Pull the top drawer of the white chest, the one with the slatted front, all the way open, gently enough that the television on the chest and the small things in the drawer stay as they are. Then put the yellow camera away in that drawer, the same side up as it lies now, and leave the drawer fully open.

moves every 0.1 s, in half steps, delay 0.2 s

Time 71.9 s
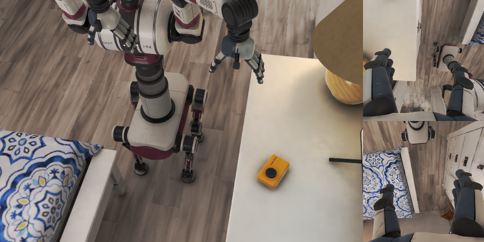C556 R425720476500600500598500481126t500425645i523574647m500574647r477574647e377696529 L524725445500600500402500519126t500576645i523426647m500426647r477426647e484694508

hold
R500494503 L502494501
R500482503e510480514 L500482503e509480511
R502466504e517462522 L501466506e516462519
R501452506e518452520 L501452506e518452515
R500446503e519456511 L500446503e519456508
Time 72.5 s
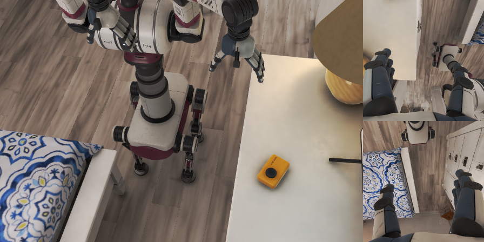C556 R425717476500600500598500480126t500425645i523574647m500574647r477574647e378695530 L524723445500600500402500519126t500576645i523426647m500426647r477426647e485693509

R499446494e518458505 L499448494500500500500e517458504
R500454493e515460503 L497452493e513458502
R500458497e508458506 L500458497e508458503
R498458499e505456506 L500460500e506458502
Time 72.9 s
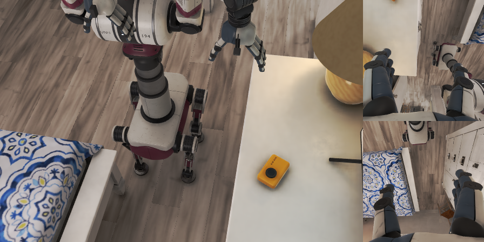C556 R425706476500600500598500481126t500425645i523574647m500574647r477574647e382685533 L524712445500600500402500519126t500576645i523426647m500426647r477426647e489683511

R498460499e504456505 L500460497e506456502
R500460497e505456503 L500458497e508456503
R501462498e507456505 L500460497e505456503
R501468498e501454508 L500468500e503456507
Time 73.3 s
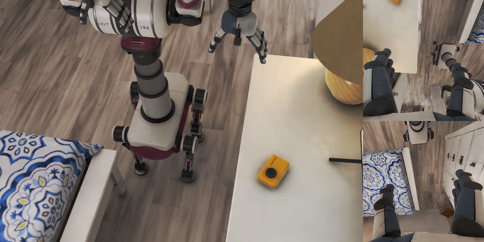C556 R425697476500600500598500481126t500425645i523574647m500574647r477574647e384676534 L524703445500600500402500519126t500576645i523426647m500426647r477426647e491674511

R500482500e499464509 L502482501e503466507
Re500484507 L500494500e502486504
hold
L500500500
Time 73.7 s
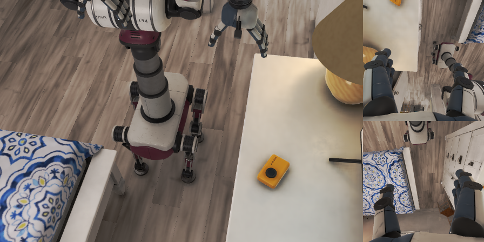C556 R425692476500600500598500480126t500425645i523574647m500574647r477574647e384667535 L525697445500600500402500519126t500576645i523426647m500426647r477426647e492665512

hold
hold
hold
Li500495498r500495498
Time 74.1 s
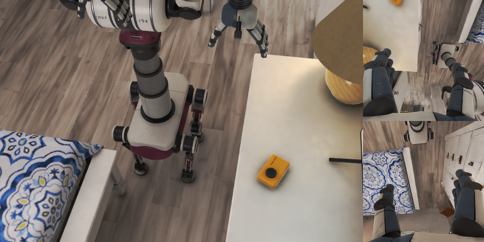C556 R425692476500600500598500481126t500425645i523574647m500574647r477574647e384667535 L525697445500600500402500519126t500576645i523426647m500426647r477426647e492665513

Li500485492r500485492
Li500483491r500481490
Li500478486r500478486
Li500484489r500485489
Li500490492r500491493
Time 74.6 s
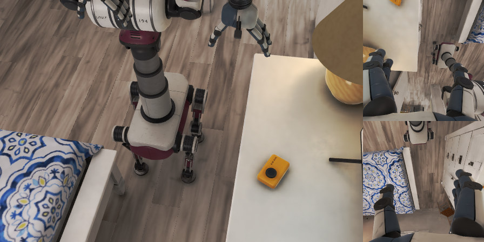C556 R425692476500600500598500480126t500425645i523574647m500574647r477574647e384667535 L525697445500600500402500519126t500576645i523417642m500426647r477417642e492665513

hold
hold
L498504496500504503500t500495500m500505500
L496508492499510504500t500488500m500512500
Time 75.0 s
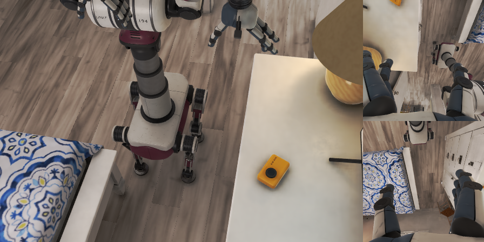C556 R425692476500600500598500480126t500425645i523574647m500574647r477574647e384667535 L524697445500600500402500519126t500576645i523399630m500426647r477398630e492665513

L492512487497516508500t500489500m500512500
L490516483496522509500t500490499m500511499
L487524481495528511500t500492500m500511500
L483534478494532513500t500494500m500512500
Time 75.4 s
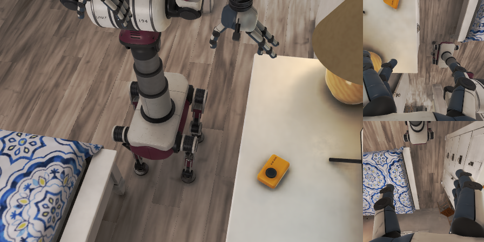C556 R425692476500600500598500480126t500425645i523574647m500574647r477574647e384667535 L524699443497600499403497526111t500566646i523398629m500437647r477397629e493666512

L480542476491534513500t500494500m500512500
L480548476491536513500t500493499m500512500
L479556478490536510500t500492499m500512500
L476564478488534506500t500492499m500512500
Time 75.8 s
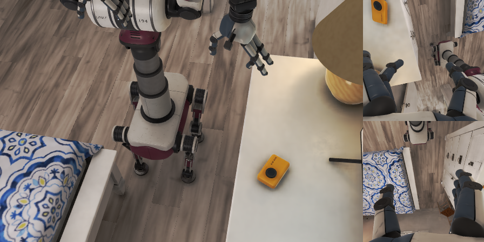C556 R425692476500600500598500480126t500425645i523574647m500574647r477574647e384667535 L520706439488599497412491547090t500558646i523398629m500451647r477397629e497666512

L475574480487534505500t500491500m500510500
L474582482486534502500t500491500m500505500
L474592484483534500500t500490500m500503500
L476600485481532496500t500490500m500502500
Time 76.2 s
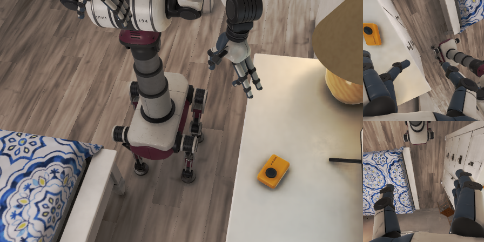C556 R425692476500600500598500480126t500425645i523574647m500574647r477574647e384667535 L515717435481598494426490566070t500551645i523398629m500463647r477397629e499666513

L475604490480528493500t500493500m500501500
L477606494478526489500t500494500i500502502m500512498r500501501
L481606496476522485500t500497500i500499500m500501500r500500499
L486606500474518484500t500494499i500500501m500506499r500501500
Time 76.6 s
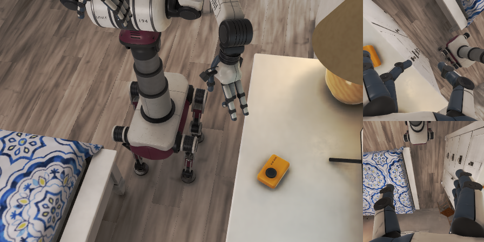C556 R425692476500600500598500480126t500425645i523574647m500574647r477574647e384667535 L510737431480597487444499583055t500540645i523398629m500467647r477397629e501666514

L488606504474516482500t500497500i500500499m500495501r500499499
L490606507471514479500
L491602509470510476500i500499499r500497498
L497596510470506476500m500498500r500496497
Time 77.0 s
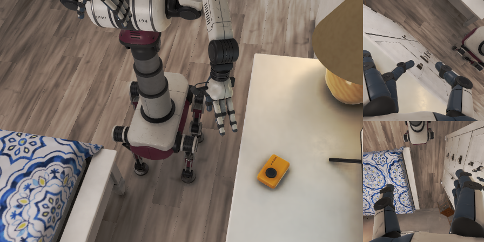C556 R425692476500600500598500480126t500425645i523574647m500574647r477574647e384667535 L506760430486595473459519589044t500535645i523398630m500473646r477401632e502666514

L501586513470504476500r500498498
L502580514470504476500
L506574516468502475500r500499499
L508568516468500475500
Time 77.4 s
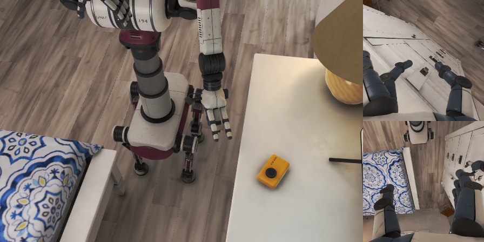C556 R425692476500600500598500480126t500425645i523574647m500574647r477574647e384667535 L505783432501588452472546584048t500534645i523397629m500468647r477398630e501669508

L510562517470498476500
L512558518470498476500
L515552518468498475500
L516546516468498475500
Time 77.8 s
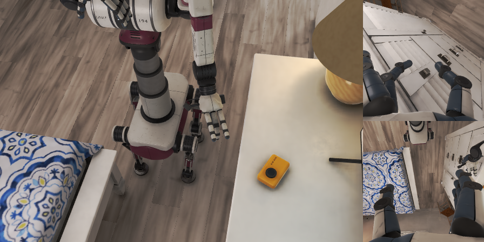C556 R425692476500600500598500480126t500425645i523574647m500574647r477574647e384667535 L507797435514574434482567572048t500534645i523398629m500468647r477399631e496677495

L517542517468498475500
L519538518468496475500
L521534519470496476500
L522530518470496476500
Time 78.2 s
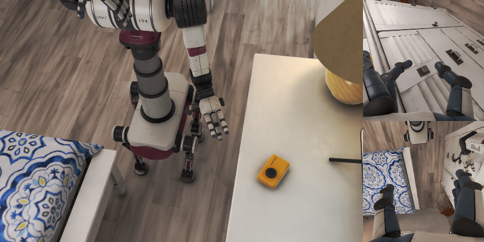C556 R425692476500600500598500480126t500425645i523574647m500574647r477574647e384667535 L510807438527554420495583555048t500534645i523398629m500468647r477399630e490696477

L518524515473498479500
L518518513477498481500
L513512509482498487500
L510508507487498491500
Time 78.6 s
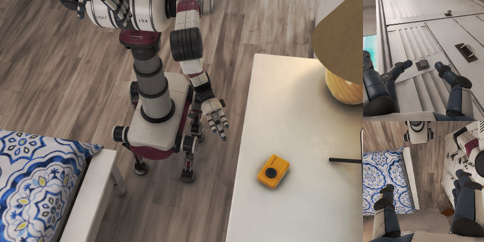C556 R425692476500600500598500480126t500425645i523574647m500574647r477574647e384667535 L515812442536532412508592537048t500534645i523398629m500468647r477399630e486719466

L505504503
hold
hold
L511502488t500496500m500504500
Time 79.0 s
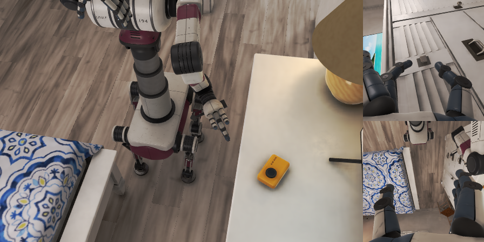C556 R425692476500600500598500480126t500425645i523574647m500574647r477574647e384667535 L517814444539521410514595528048t500534645i523398629m500468647r477399630e486729464

L525504476498500499500t500495500m500505500
L539506462t500495500m500505500
L547508455t500495500m500505500
L544508455t500495500m500505500
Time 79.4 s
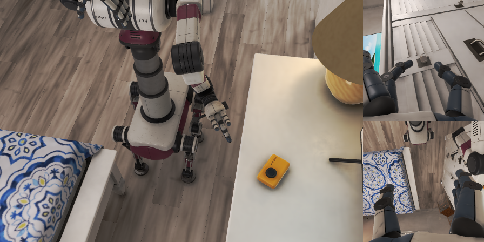C556 R425691476500600500598500480126t500425645i523574647m500574647r477574647e384667535 L518814442539521410515595528045t500532645i523398629m500470647r477399630e487729464

L537506462t500495500m500505500
L528504471t500495500m500505500
L519504479t500495500m500505500
L511502491t500495500m500505500
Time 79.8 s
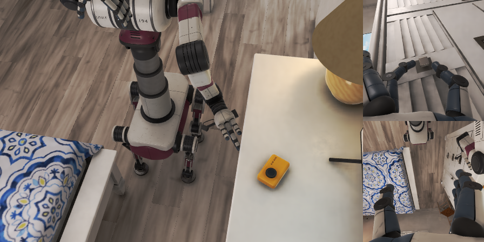C556 R425692476500600500598500480126t500425645i523574647m500574647r477574647e384667535 L528816432539520410515595527032t500526645i523398629m500477647r477399630e491729464

Lt500495500m500505500
Lt500495500m500505500
Lt500499499m500502499r500499499
L501500498t500490496i500503503m500516493r500501500
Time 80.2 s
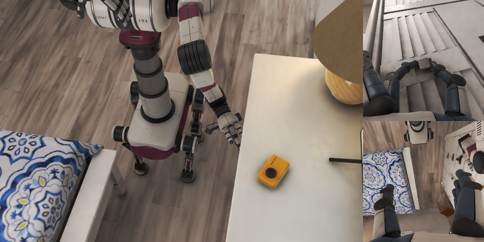C556 R425692476500600500598500480126t500425645i523574647m500574647r477574647e384667535 L531816430539520410515595528021t500521645i523398629m500482647r477399630e492729464

Lt500480491i500506505m500530484r500503503
Lt500477490i500506505m500533482r500505504
Lt500476488i500506505m500535480r500506504
Lt500475488i500506505m500536479r500506505
Lt500480491i500507505m500529485
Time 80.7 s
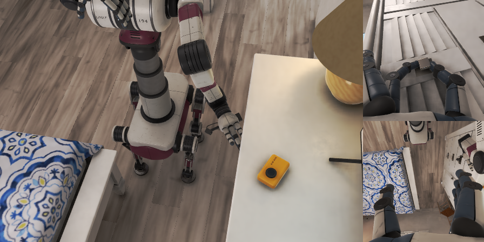C556 R425692476500600500598500480126t500425645i523574647m500574647r477574647e384667535 L531816429539520410515595527017t500519644i523402633m500485646r477403634e492729464

Li500507505r500506505
Lt500481492i500506504m500527486r500506505
Lt500479491i500505503m500531484r500507505
Lt500476489m500534481
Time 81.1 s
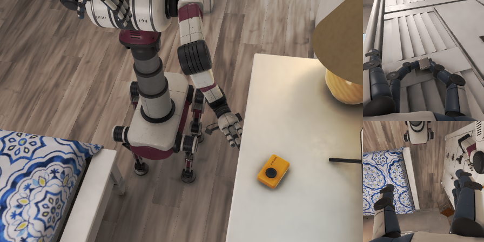C556 R425692476500600500598500480126t500425645i523574647m500574647r477574647e384667535 L531816429539519410515595527017t500519644i523410639m500485646r477404635e492729464

Lt500475488m500536479
Li500503501r500502501
Lr500502501
L496500502i500503502r500502501
L488500504i500504502r500503502
L474500506
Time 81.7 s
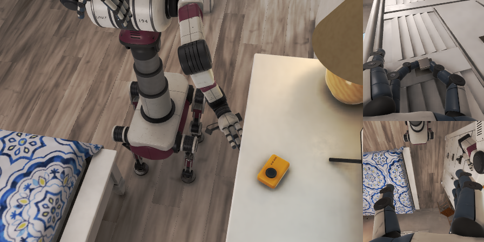C556 R425692476500600500598500480126t500425645i523574647m500574647r477574647e384667535 L531816429539520410515595527016t500519644i523416643m500485645r477412641e492729464

L461500510i500501500r500503501
L450500511i500501500r500501500
L440500512i500502501r500501500
L431500515i500502501r500504502
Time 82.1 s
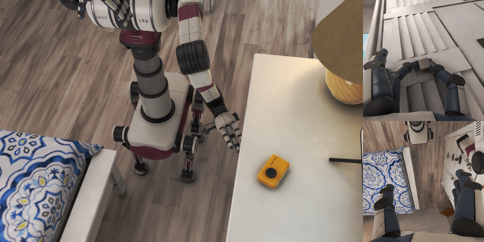C556 R425692476500600500598500480126t500425645i523574647m500574647r477574647e384667535 L527816430539520410515595527016t500519644i523421645m500485645r477415642e490729464

L420500517
L414500518
L411500518
L411500518
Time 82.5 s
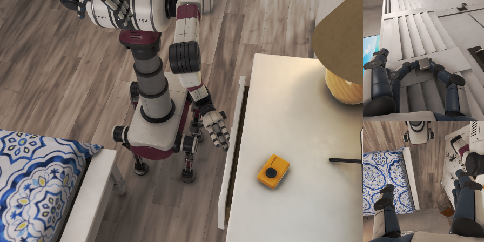C556 R425692476500600500598500480126t500425645i523574647m500574647r477574647e384667535 L514816433539520410515595527016t500519644i523422645m500485645r477417643e483729464

L411500518
L412500516
L412500516
L411500518
